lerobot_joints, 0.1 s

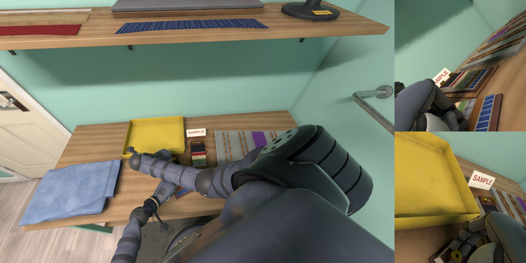R joints 22 -3 -30 63 -29 -99 107, 501 -172 47, -4 -7 -100, 16 -98 6, 14, tips 17 33 124, 25 61 125, 6 62 125, -10 43 56, -22 42 51. L joints 7 6 -47 68 91 -31 -95, 356 -135 22, 12 -50 -86, -19 84 -51, 0, tips 21 -44 80, 17 -51 125, 6 -44 74, -10 -40 66, -22 -38 60. Torso joints 871. Base. Head -42 52. Camera 104 -48 796, 46 -41 -79, -67 -74 0
{"right_j1.pos": 21.5, "right_j2.pos": -2.8, "right_j3.pos": -29.6, "right_j4.pos": 62.8, "right_j5.pos": -29.2, "right_j6.pos": -98.6, "right_j7.pos": 106.7, "right_grip.pos": 14, "right_thumb_x.pos": 17.4, "right_thumb_y.pos": 33.0, "right_thumb_z.pos": 123.7, "right_index_x.pos": 24.9, "right_index_y.pos": 61.2, "right_index_z.pos": 124.7, "right_middle_x.pos": 5.6, "right_middle_y.pos": 62.4, "right_middle_z.pos": 124.8, "right_ring_x.pos": -10.0, "right_ring_y.pos": 43.2, "right_ring_z.pos": 56.0, "right_little_x.pos": -21.8, "right_little_y.pos": 41.7, "right_little_z.pos": 51.1, "left_j1.pos": 6.5, "left_j2.pos": 5.6, "left_j3.pos": -47.1, "left_j4.pos": 68.2, "left_j5.pos": 91.0, "left_j6.pos": -30.9, "left_j7.pos": -94.6, "left_grip.pos": 0, "left_thumb_x.pos": 21.4, "left_thumb_y.pos": -44.2, "left_thumb_z.pos": 80.1, "left_index_x.pos": 16.7, "left_index_y.pos": -50.6, "left_index_z.pos": 125.4, "left_middle_x.pos": 6.4, "left_middle_y.pos": -43.9, "left_middle_z.pos": 74.5, "left_ring_x.pos": -10.3, "left_ring_y.pos": -40.3, "left_ring_z.pos": 66.0, "left_little_x.pos": -22.1, "left_little_y.pos": -38.4, "left_little_z.pos": 60.1, "t1.pos": 871.3, "forward.pos": 0.0, "left.pos": 0.0, "turn_left.pos": 0.0, "pan.pos": -42.1, "tilt.pos": 51.9}

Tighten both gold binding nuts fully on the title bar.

{"right_j1.pos": 21.7, "right_j2.pos": -2.7, "right_j3.pos": -29.4, "right_j4.pos": 62.5, "right_j5.pos": -29.0, "right_j6.pos": -98.4, "right_j7.pos": 106.7, "right_grip.pos": 21, "right_thumb_x.pos": 17.4, "right_thumb_y.pos": 29.0, "right_thumb_z.pos": 123.7, "right_index_x.pos": 24.9, "right_index_y.pos": 64.2, "right_index_z.pos": 124.7, "right_middle_x.pos": 5.6, "right_middle_y.pos": 66.4, "right_middle_z.pos": 124.8, "right_ring_x.pos": -10.2, "right_ring_y.pos": 43.1, "right_ring_z.pos": 55.6, "right_little_x.pos": -21.4, "right_little_y.pos": 41.7, "right_little_z.pos": 51.1, "left_j1.pos": 7.0, "left_j2.pos": 4.6, "left_j3.pos": -47.0, "left_j4.pos": 66.2, "left_j5.pos": 91.1, "left_j6.pos": -30.7, "left_j7.pos": -95.6, "left_grip.pos": 0, "left_thumb_x.pos": 21.4, "left_thumb_y.pos": -44.3, "left_thumb_z.pos": 80.2, "left_index_x.pos": 15.8, "left_index_y.pos": -58.2, "left_index_z.pos": 126.3, "left_middle_x.pos": 6.6, "left_middle_y.pos": -43.7, "left_middle_z.pos": 74.3, "left_ring_x.pos": -10.0, "left_ring_y.pos": -39.6, "left_ring_z.pos": 66.7, "left_little_x.pos": -22.0, "left_little_y.pos": -38.4, "left_little_z.pos": 60.1, "t1.pos": 870.8, "forward.pos": 0.1, "left.pos": 0.0, "turn_left.pos": 0.0, "pan.pos": -42.1, "tilt.pos": 51.9}
